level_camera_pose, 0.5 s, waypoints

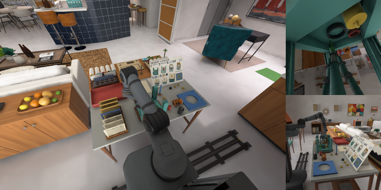R 110 765 543, 78 62 -2, -29 39 87, 25. Base. Camera 853, 0 74 67, 100 0 0
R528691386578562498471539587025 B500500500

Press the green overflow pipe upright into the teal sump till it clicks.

R527694386578563498471539587018
